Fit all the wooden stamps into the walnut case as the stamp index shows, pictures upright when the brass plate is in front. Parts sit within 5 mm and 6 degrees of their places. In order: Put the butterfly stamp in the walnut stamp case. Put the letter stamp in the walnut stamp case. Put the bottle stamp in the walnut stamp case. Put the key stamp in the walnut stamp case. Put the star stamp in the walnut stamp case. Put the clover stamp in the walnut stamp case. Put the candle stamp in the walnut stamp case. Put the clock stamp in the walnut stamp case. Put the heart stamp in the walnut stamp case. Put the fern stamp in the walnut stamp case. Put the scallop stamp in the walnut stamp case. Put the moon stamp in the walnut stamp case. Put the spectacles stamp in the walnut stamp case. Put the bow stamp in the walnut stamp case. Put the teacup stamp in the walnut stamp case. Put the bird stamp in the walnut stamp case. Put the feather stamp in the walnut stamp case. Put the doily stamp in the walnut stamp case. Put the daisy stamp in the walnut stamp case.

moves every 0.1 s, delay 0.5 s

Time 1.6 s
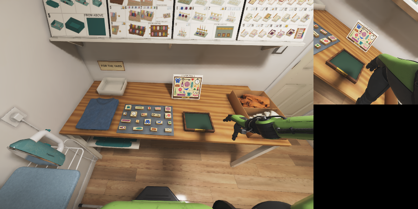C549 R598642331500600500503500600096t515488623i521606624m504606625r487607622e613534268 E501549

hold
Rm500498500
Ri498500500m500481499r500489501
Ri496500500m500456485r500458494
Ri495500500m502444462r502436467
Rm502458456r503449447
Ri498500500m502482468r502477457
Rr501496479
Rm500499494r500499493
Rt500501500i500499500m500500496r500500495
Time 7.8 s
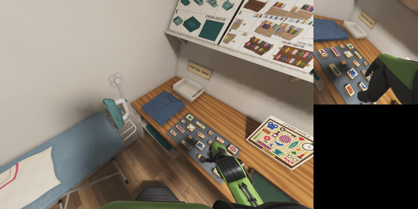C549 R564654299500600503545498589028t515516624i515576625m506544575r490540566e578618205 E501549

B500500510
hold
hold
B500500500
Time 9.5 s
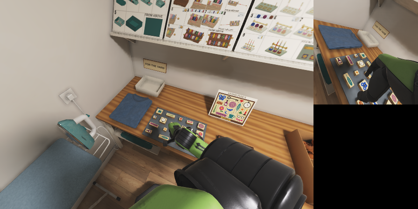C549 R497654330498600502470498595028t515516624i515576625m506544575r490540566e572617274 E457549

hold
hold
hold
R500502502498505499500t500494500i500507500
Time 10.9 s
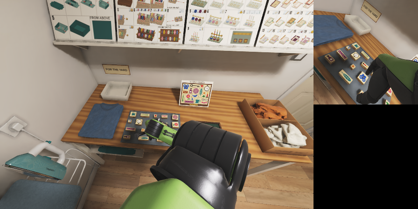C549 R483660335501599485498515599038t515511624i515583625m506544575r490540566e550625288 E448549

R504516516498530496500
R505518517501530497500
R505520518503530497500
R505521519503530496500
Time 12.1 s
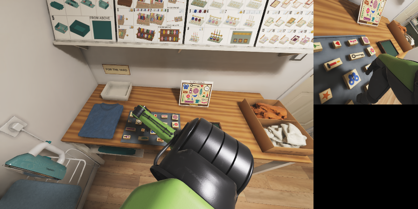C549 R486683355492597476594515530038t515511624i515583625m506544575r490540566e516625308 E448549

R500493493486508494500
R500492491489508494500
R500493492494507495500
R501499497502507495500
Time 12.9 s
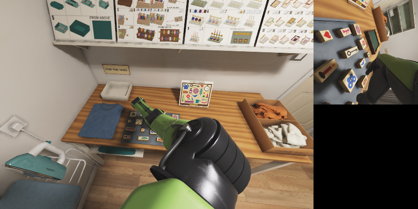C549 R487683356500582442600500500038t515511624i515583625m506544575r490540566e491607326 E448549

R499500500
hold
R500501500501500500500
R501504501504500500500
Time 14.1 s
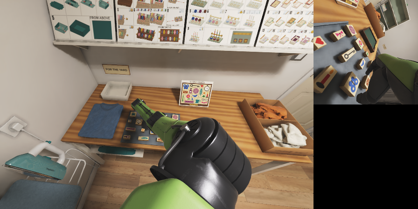C549 R488687358500590457600497494038t515511624i515583625m506544575r490540566e497614321 E448549

hold
R500500500
hold
Rt500506500i500495500
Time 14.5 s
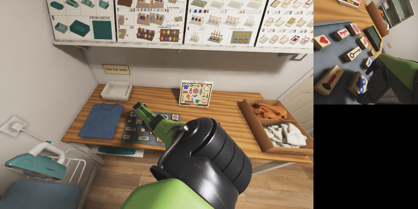C549 R488695358498593463600500494038t515511624i515583625m506544575r490540566e495614321 E448549

hold
Rt500506500i500495500
Rt500504500i500495500
Rt500501500i500498500m500500499r500500499
Rm500500498r500500498
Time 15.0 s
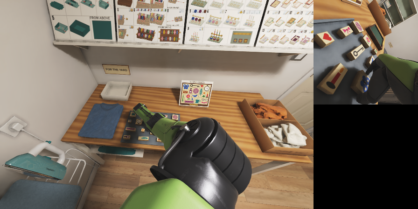C549 R488696358497593463600501494036t515512624i515582625m506544575r490540566e495613321 E448549

R500499500
R500492500500500499500m500500498r500500498
R500484500500500498500t500502500i500498500
R501479501498500497500
R502477502495500497500
R504480505492500498500t500503500
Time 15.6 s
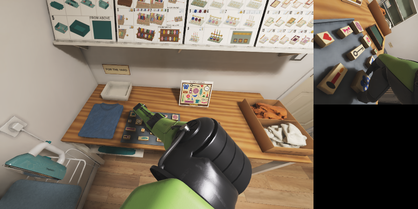C549 R488696358497593463600501494031t515515624i515579625m506544573r490541565e495613321 E448549

R508485507492500498500
R508495509501497501500
R506503508512493504500
R505502502517490506500
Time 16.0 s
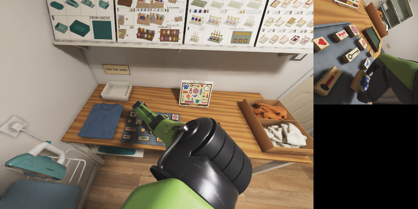C549 R488688358500592460600497494031t515515625i515579625m506544572r490541563e497614321 E448549

R504497496517489507500
R504492491516488508500
R507488488514487507500
R521485491508485502500
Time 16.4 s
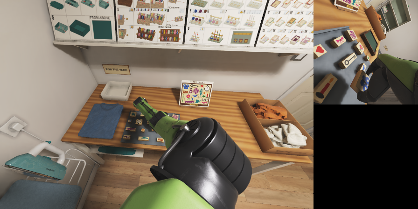C549 R492686362500594465600500501031t515516625i515579625m506544572r490541563e502615320 E448549

R538485498503483496500
R547487503499481491500
R550489504497480489500
R549490504500477491500
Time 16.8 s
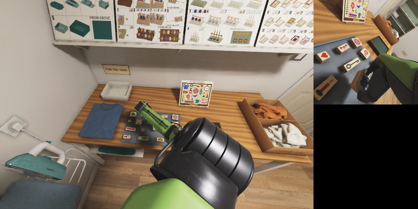C549 R495682359495599486598508521031t515516625i515579625m506544572r490541563e521625308 E448549

R547492502504472493500
R545494501506469496500
R543496501506469497500
R540498501505470499500
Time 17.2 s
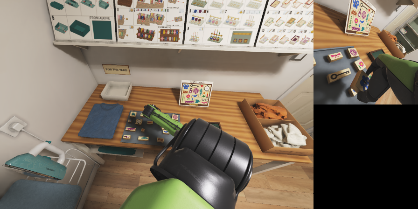C549 R513677360510598485590498545031t515516625i515579625m506544572r490541563e541622306 E448549

R537498502503471500500
R534500502499473501500
R530501501495476501500
R529502502491479498500
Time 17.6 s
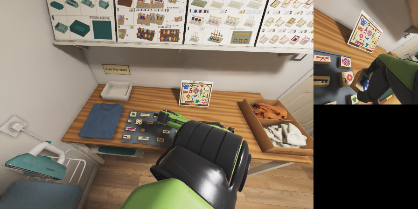C549 R536674362521598502557486581031t515516625i515579625m506544572r490541563e568607304 E448549

R531504502490480490500
R535507502490480482500
R538508502490479479500
R537509502490479481500
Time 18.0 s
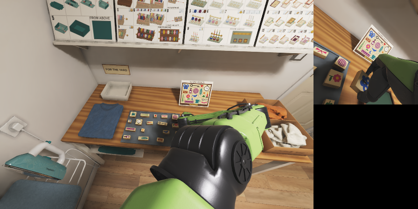C549 R548673363518598507525488596031t515516625i515579625m506544572r490541563e582576315 E448549

R526513505490481492500
R514516508489485504500
R508515509488487511500
R506511507488488514500
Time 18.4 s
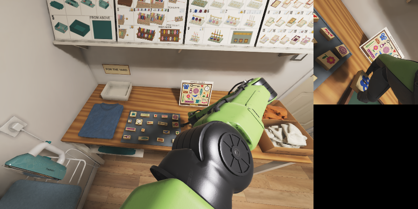C549 R564676363538592501493502600031t515516625i515579625m506544572r490541563e579565323 E448549

R506505504488489516500
R506499501489489517500
R507493499489489517500
R508489496490488515500
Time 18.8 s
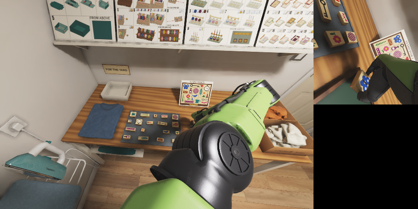C549 R572683366536593494466519592031t515516625i515579625m506544572r490541563e580566321 E448549

R514489495495485510500
R521493495502481506500
R526498496510480506500
R527502497516480507500
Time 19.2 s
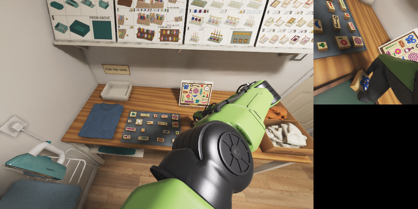C549 R574682367517597484448523583031t515516625i515579625m506544572r490541563e581567320 E448549

R526505497518482504500
R524506497518484500500
R521506497516487497500
R517505498512491495500
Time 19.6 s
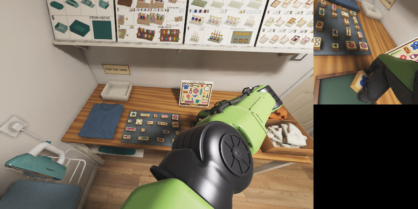C549 R584680365508599493424511564031t515516625i515579625m506544572r490541563e583572315 E448549

R510503499506496496500
R504501500502499498500
hold
hold
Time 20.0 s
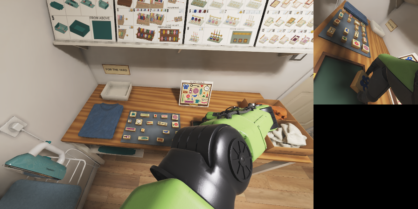C549 R593682365506598517412498548031t515516625i515579625m506544572r490541563e583584307 E448549

B499500501
B493500509
B480500525
R500499499 B467499542
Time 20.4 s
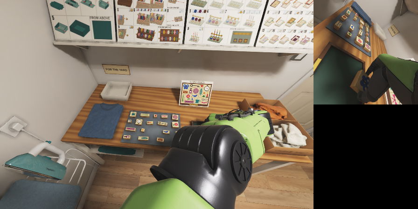C549 R596682365509597523410498544031t515516625i515579625m506544572r490541563e583586306 E448549

R501499498 B456498555
B449497564
R500500500 B446497567
R499500501 B448497565
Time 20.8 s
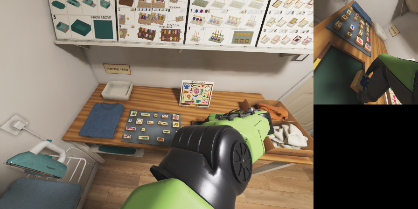C549 R597682365510597522410499544031t515516625i515579625m506544572r490541563e584586305 E448549

R499500501500499500500 B454497558
B463498546
R499500500500500500500 B475499529
R500500500 B488499513
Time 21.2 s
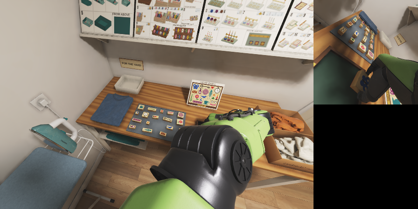C549 R596682366509597523410498544031t515516625i515579625m506544572r490541563e582586306 E448549

R500500500
hold
hold
hold
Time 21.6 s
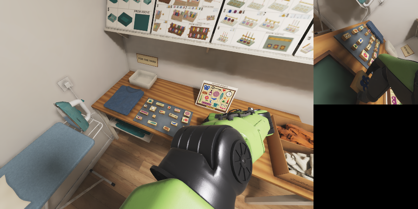C548 R595682366509597523410498544031t515516625i515579625m506544572r490541563e582586307 E448549

hold
R499499503499503500500 B500500500
R498499508498506499500
R497499512497509498500
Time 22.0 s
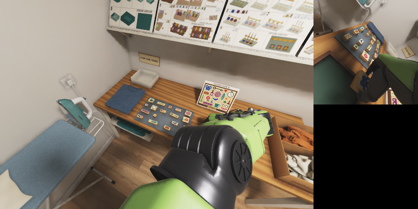C549 R596682365509597523410498544031t515516625i515579625m506544572r490541563e583586306 E448549

R498500513497511498500
R498499512498510498500
R499499510498509498500
R499499506
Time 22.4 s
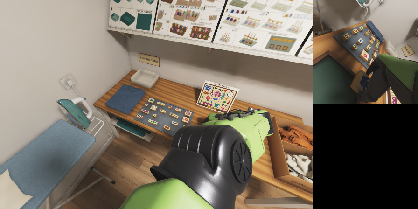C549 R596682367511597520413500549031t515516625i515579625m506544572r490541563e583586307 E448549

hold
R499500500
hold
hold
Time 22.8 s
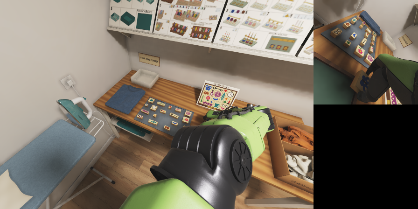C549 R595682372516598515420504560031t515516625i515579625m506544572r490541563e583583309 E448549

hold
B496500503
B485500511
B470499522
B457499531
R502499498 B448499536
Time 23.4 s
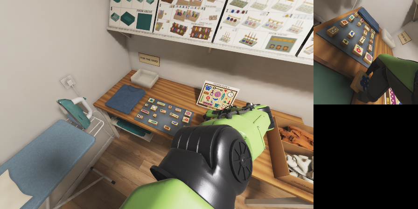C549 R595682372516598515421504561031t515516625i515579625m506544572r490541563e583583309 E448549

B444498540
B444498542
B450498537
B461499529
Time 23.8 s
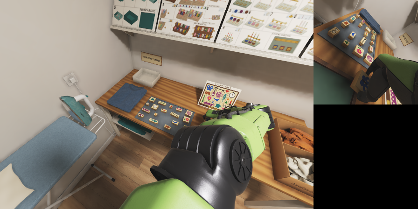C549 R595682372517598514421505561031t515516625i515579625m506544572r490541563e584583308 E448549

B475500518
R499500500
hold
hold
